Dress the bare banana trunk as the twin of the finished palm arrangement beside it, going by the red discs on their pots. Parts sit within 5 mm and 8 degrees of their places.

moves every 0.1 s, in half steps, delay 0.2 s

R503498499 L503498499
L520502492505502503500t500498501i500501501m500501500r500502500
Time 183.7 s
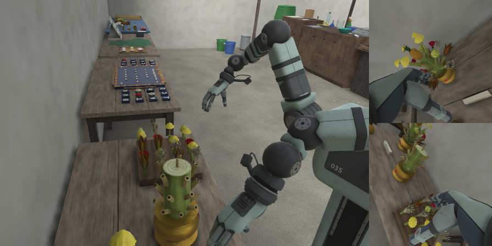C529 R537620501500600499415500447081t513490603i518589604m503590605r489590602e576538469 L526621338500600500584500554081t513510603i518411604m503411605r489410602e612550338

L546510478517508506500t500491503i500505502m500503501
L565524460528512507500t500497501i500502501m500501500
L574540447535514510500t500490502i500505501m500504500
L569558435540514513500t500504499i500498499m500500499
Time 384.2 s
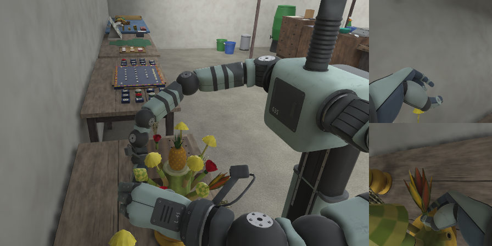C529 R473660409559539429443582498004t514528604i514550605m505538553r492537547e506588485 L482579325452550572584549522016t513481604i513441605m506464562r491467555e596559310

Rt500497500i500503500
Rt500493500i500508499m500499502r500499502
Rt499493501i499509500m500498504r500499504
Rt499494500i499506500m500499506r500499504
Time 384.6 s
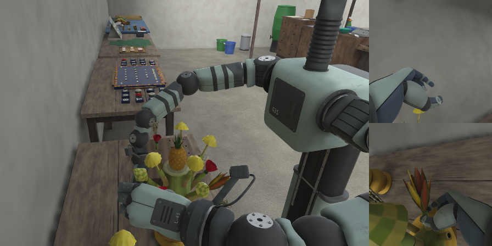C529 R473660409559539429443582498007t514526604i514552605m505538553r492537547e506588485 L482579325452550572584549522016t513481604i513441605m506464562r491467555e596559310

Rm500499506r500499505
R501498503m500500505r500499504
R490490515m500500502r500499504
R479482530m500500502
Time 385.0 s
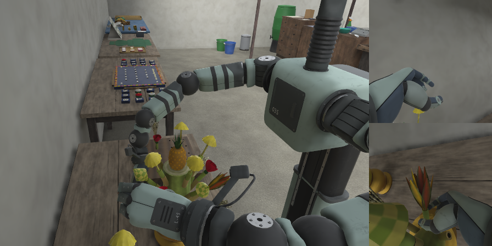C529 R473660409559539429443582498016t513519604i513559605m505536559r492535552e506588485 L482579325452550572584549522016t513481604i513441605m506464562r491467555e596559310

R472480549502504501500m500501501
R472482564505510503500
R479492585514520509500m500501501
R495506604521532512500
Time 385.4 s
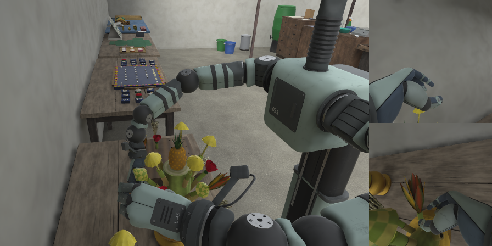C529 R468657416557540429443582500016t513519604i513559605m505536561r492534555e505585490 L482579325452550572584549522016t513481604i513441605m506464562r491467555e595559310

R508518613523538513500
R516524620524540514500e532500600
R521526619526542515500e537502589
R525528616525542517500e540500579
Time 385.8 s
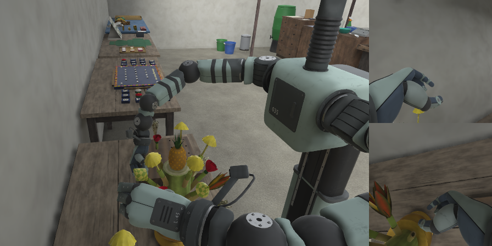C529 R466659438535556425439575527017t513519604i513559605m505537562r492534555e511582513 L482579326452550572584549522016t513481604i513441605m506464562r491467555e596559310

R529530616525542517500e541502568
R531528617525542517500e543506563
R533526617525542518500e542502556
R532524615524542520500e540506546
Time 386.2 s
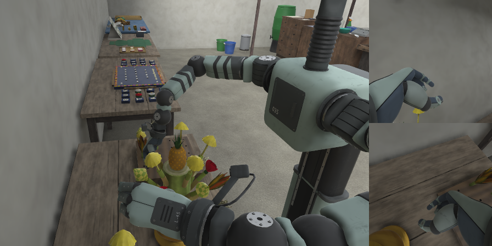C529 R471666463504572431445559559017t513519604i513559605m505537562r492534555e520583529 L482579326452550572584549522016t513481604i513441605m506464562r491467555e595559310

R534522614524540520500
R534520614524540520500
R534518614523540522500
R532516615524540525500
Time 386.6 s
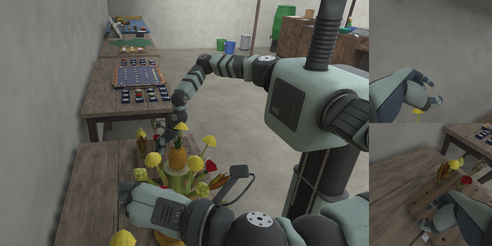C529 R477672489474581448460540583017t513519604i513559605m505537562r492534555e530584539 L482579326452551572584549522016t513481604i513441605m506464562r491467555e595559310

R527512615526538525500
R522510612525536527500
R507514607525532527500
R492520596524528525500
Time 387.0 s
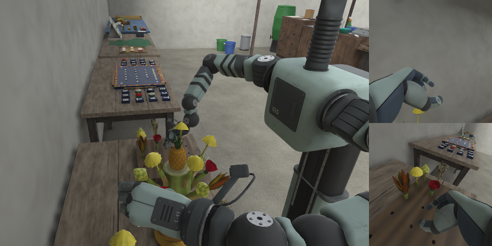C529 R482675515447581475481518597017t513519604i513559605m505537562r492534555e536585544 L482579326452551572584549522016t513481604i513441605m506464562r491467555e595559310

R472530564516520517500
R458542533511512510500
R455544510506506505500
R462540502
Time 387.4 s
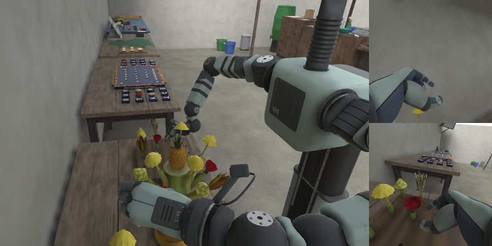C529 R478680533433574497498502600017t513519604i513559605m505537562r492534555e532590539 L482579326452551572584549522016t513481604i513441605m506464562r491467555e595559310

R473530501
R482522500
R492512498
hold
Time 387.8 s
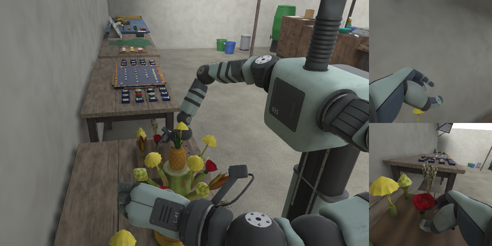C529 R470688534431573500500500600017t513519604i513559605m505537562r492534555e527596533 L482579326452551572584549522016t513481604i513441605m506464562r491467555e595559310

hold
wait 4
R500498500
hold
hold
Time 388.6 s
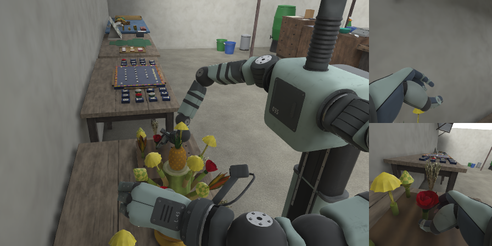C529 R469689533432573500500500600017t513519604i513559605m505537562r492534555e527596532 L482579326452551572584549522016t513481604i513441605m506464562r491467555e595559310

hold
Rt500502500i500497500
Ri500498500
R501498503t501506499i501493498m500500499r500500499
Rt500501501i500498500m500500501r500499500
Rt500503500i500496500
Ri499499501m500500501
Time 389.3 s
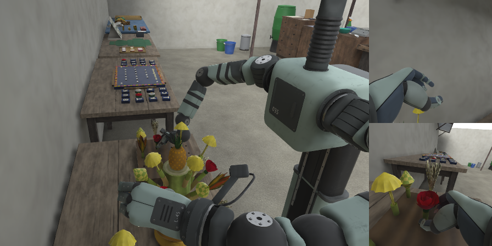C529 R469689534432573500500500600011t513522604i513555605m505537562r492534555e527596532 L482579326452551572584549522016t513481604i513441605m506464562r491467555e595559310

Rt500504500i500497500
Ri500496500
Rt500503500i501495500
Rt499504500
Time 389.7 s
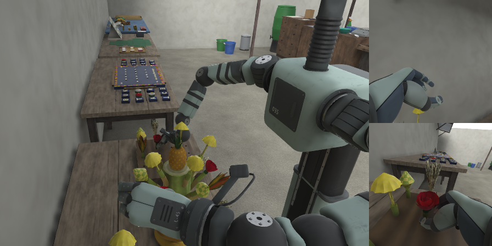C529 R469689534432573500500500600007t513525604i513553605m505537563r492533555e526596532 L482579326452551572584549522016t513481604i513441605m506464562r491467555e595559310

Ri500495500
Rt500502499i500497499
Rt501506498i501493497m500500498r500501498
R503498499t502509497i502491496m500500497r500500497
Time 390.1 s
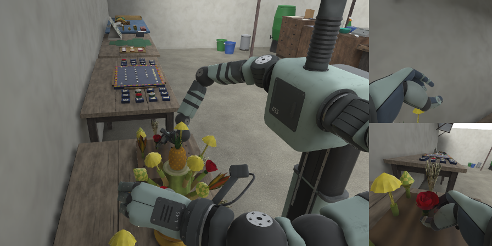C529 R469689534432573500500500600004t512527605i513550606m505537563r492533555e527596532 L482579326452551572584549522016t513481604i513441605m506464562r491467555e595559310

R502482501t501509497
R502462501t501510497m500500497r500500498
R503444495498496499500m500500497r500500498
R505436485494490499500t501509498r500500498e528460540
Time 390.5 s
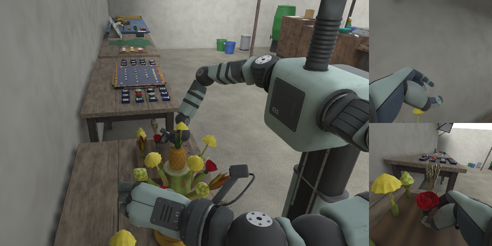C529 R469687534432573500500500600003t513527604i514548605m505537560r492533553e528594534 L482579326452551572584549522016t513481604i513441605m506464562r491467555e595559310

R511440459487478498500m500500497r500500498
R518448429481464498500
R521456410478456496500m500500497r500500498
R519458400477454498500
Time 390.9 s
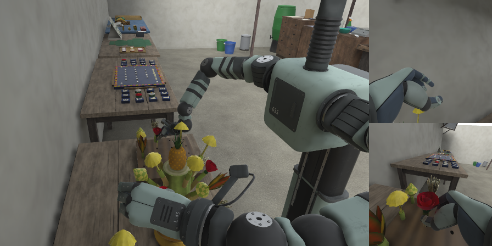C529 R471674526433573487488507599002t513528604i514548605m505537557r492534550e535584543 L482579326452551572584549522016t513481604i513441605m506464562r491467555e595559310

R516458397476454500500
R513456398476452500500m500501498r500501498
R512454401476452500500
R509454402477452502500
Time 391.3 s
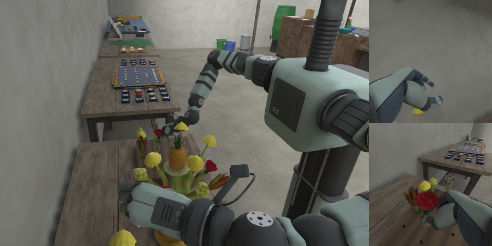C529 R474665503445569453456524587002t513529604i514548605m505537555r492534549e542580548 L482579326452551572584549522016t513481604i513441605m506464562r491467555e595559310

R506452403478452505500
R502450403478452505500t502507498r500501500
R499446404475452506500e486496491
R496446407477454507500e479498488
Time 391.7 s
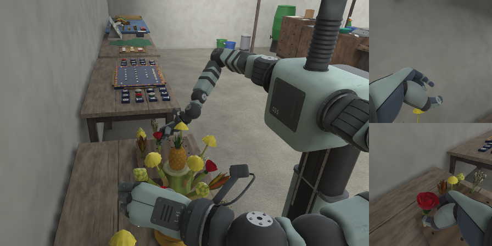C529 R476654481466558426428535560002t513529604i514548605m505538553r492535547e543578549 L482579326452551572584549522016t513481604i513441605m506464562r491467555e595559310

R496444407477454507500
R494444406479454508500
R493446412481456507500
R494452420484460506500
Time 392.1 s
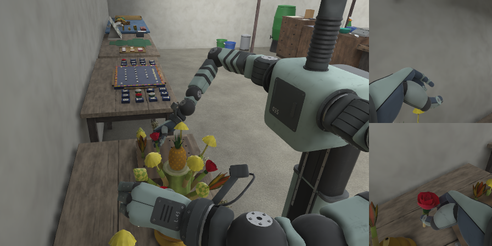C529 R476642460493542410411538525002t514529604i514548605m505538553r492535547e536577545 L482579326452551572584549522016t513481604i513441605m506464562r491467555e595559310

R499462428485464504500
R501472438488468503500
R504484451489474504500
R506496463492480503500
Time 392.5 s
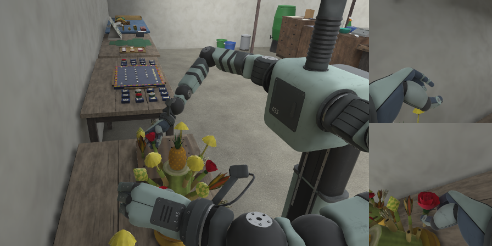C529 R476632442518532407407536494002t514529604i514548605m505538553r492535547e527575537 L482579326452551572584549522016t513481604i513441605m506464562r491467555e595559310

R505500480496490500500
hold
hold
Rt501508497r500501499
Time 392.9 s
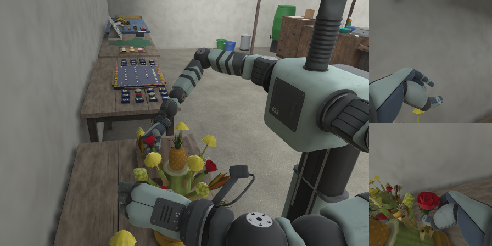C529 R476631435529528408408534481002t514529604i514548605m505538553r492535547e523576534 L482579326452551572584549522016t513481604i513441605m506464562r491467555e595559310

hold
hold
R506508496
R512516493500498500500
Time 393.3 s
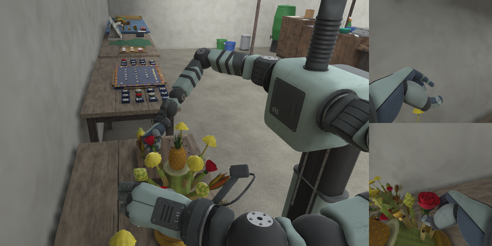C529 R476631436529528408408534481002t514529604i514548605m505538553r492536547e523576534 L482579326452550572584549522016t513481604i513441605m506464562r491467555e595559310

R513518491
R511514492
R508510493
R506508496
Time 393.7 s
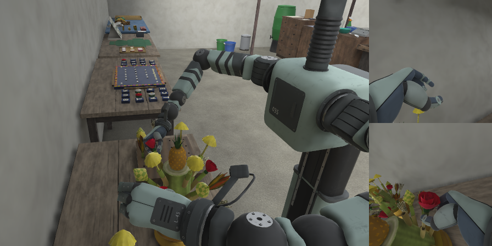C529 R478634434530528409408534480002t514529604i514548605m505538553r492536546e522578532 L482579326452551572584549522016t513481604i513441605m506464562r491467555e595559310

R506508496
R506508496
R505504498
hold
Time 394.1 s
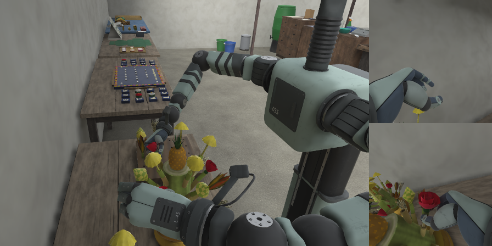C529 R479637432530528409408534480002t514529604i514548605m505538553r492536546e521579531 L482579326452551572584549522016t513481604i513441605m506464562r491467555e595559310

hold
R508508497
R513518491
R515522487
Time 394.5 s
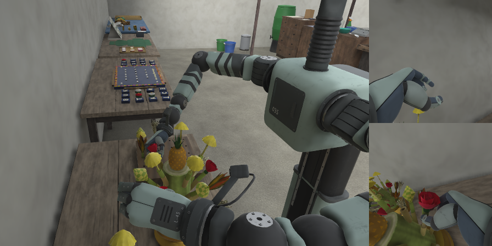C529 R480638432530528409408534480002t514529604i514548605m505538553r492536546e521579531 L482579326452550572584549522016t513481604i513441605m506464562r491467555e595559310

R512520488t500506498i500494498
R510514494t500502500i500498500
R505506498t500499500i500501500
R504502500
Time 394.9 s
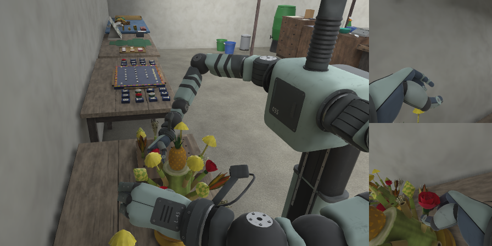C529 R482642429530528409408534480002t514529604i514548605m505538553r492536546e520582529 L482579326452550572584549522016t513481604i513441605m506464562r491467555e595559310

Rt500499500i500501500
Rt500499500i500501500
Rt500497500i500503500
Rt500493500i500508500m500499502r500499502
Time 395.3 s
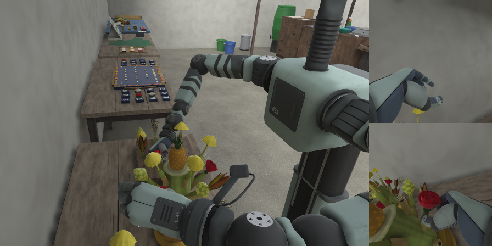C529 R482643429530528409408534480004t514527604i514550605m506538553r492536546e520582528 L482579326452551572584549522016t513481604i513441605m506464562r491467555e595559310

R501498503t499493500i499508500m500498504r500498505
Rm500500505r500498506
R500498504m500500505r500498506
R496494518m500500505r500499504e508500511
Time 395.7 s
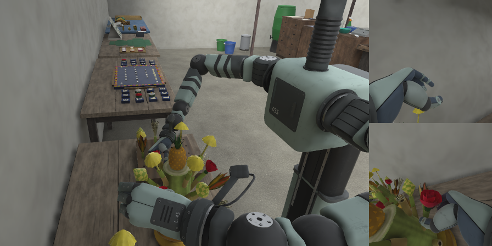C529 R482642429530528409408534480013t513521604i513557605m506536556r492535549e520582528 L482579326452550572584549522016t513481604i513441605m506464562r491467555e595559310

R489488537i500501500m500500504r500500503e517498521
R487486556501504498500m500500503
R484486570504508497500
R490498586510520494500
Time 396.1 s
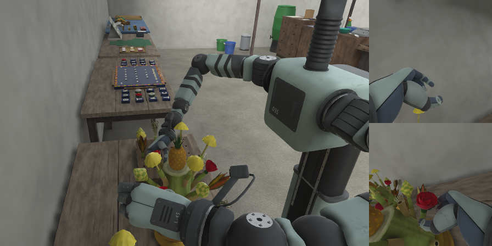C529 R480641436529528408408535481016t513520604i513560605m506537561r492534555e523581533 L482579326452550572584549522016t513481604i513441605m506464562r491467555e595559310

R497516598516530490500
R504534608519538487500
R507544610519542487500
R510552609519546487500
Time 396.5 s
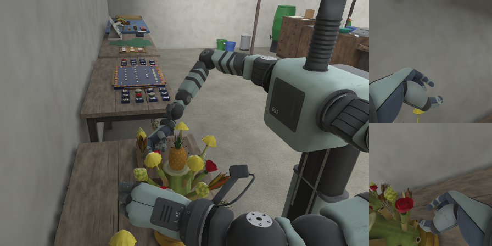C529 R478643454515534407409541500016t513520604i513560605m506537562r492534555e535578544 L482579326452550572584549522016t513481604i513441605m506464562r491467555e595559310

R510554604519546487500
R510556600521544488500
R510556600522544491500
R510558600521546492500
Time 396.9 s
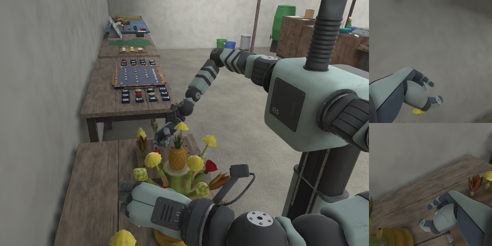C529 R479655477488547413419547536016t513520604i513560605m506537562r492534555e546579551 L482579326452551572584549522016t513481604i513441605m506464562r491467555e595559310

R510556600522546495500
R508552599522544495500
R506550603524546496500
R505546602525546499500
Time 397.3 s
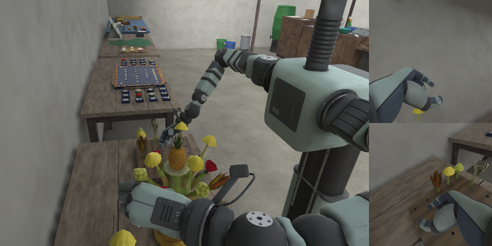C529 R480669502462563433443541571016t513520604i513560605m506537562r492534555e549580552 L482579326452551572584549522016t513481604i513441605m506464562r491467555e595559310

R503540601526544501500
R497534603527544504500
R495526604528542507500e473518483
R489514601529538509500
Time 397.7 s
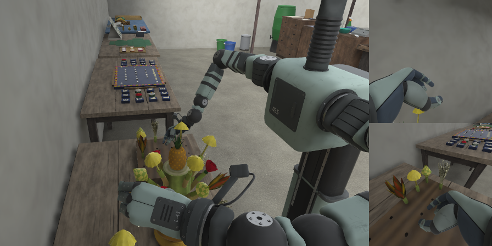C529 R480678523446573458468528590016t513520604i513560605m506537562r492534555e544582550 L482579326452551572584549522016t513481604i513441605m506464562r491467555e595559310

R482506593529534509500
R468508571524528509500
R461516545517520506500
R460526523510510502500
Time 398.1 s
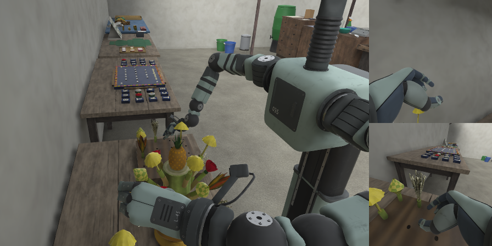C529 R476681545433574490493507600016t513520604i513560605m506537562r492534555e538586545 L482579326452551572584549522016t513481604i513441605m506464562r491467555e595559310

R465532508
R473528501
R481520498
R492510498
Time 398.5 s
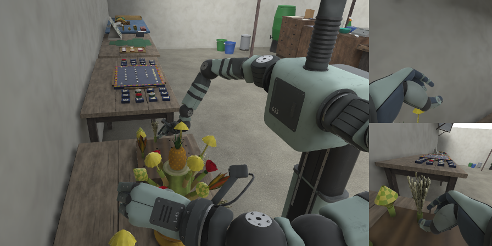C529 R468687550432573499499500600016t513520604i513560605m506537562r492534555e530592537 L482579326452551572584549522016t513481604i513441605m506464562r491467555e595559310

hold
R502500501
hold
hold
R502498501t500502500i500497500
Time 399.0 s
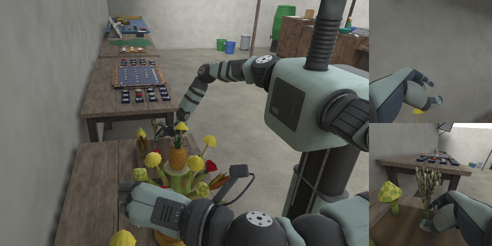C529 R466690550432573499500501600016t513520604i513560605m506537562r492534555e529594536 L482579326452551572584549522016t513481604i513441605m506464562r491467555e595559310

Rt500503500
R502496501t500500501i500501500
Rt500502500i500498500
R502498501t500503500i500496500
Rt500505500i500496500
Ri500496500
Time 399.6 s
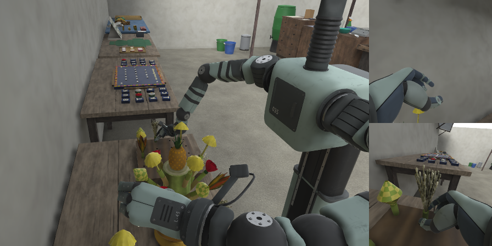C529 R466689550432573499500501600014t513521604i513558605m506537562r492534555e529594536 L482579326452551572584549522016t513481604i513441605m506464562r491467555e595559310

Rt500503500i500496500
Rt499504500i500496500
Ri500496500
Rt499504500i500496500
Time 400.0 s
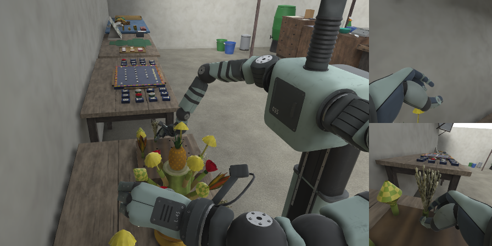C529 R466689550432573499500500600007t513526604i513553605m506537562r492534555e529594536 L482579326452551572584549522016t513481604i513441605m506464562r491467555e595559310

Rt500501500i500499500
Rt501505498i501495498m500500499r500500499
Rt501509497i501491497m500500497r500500497
hold
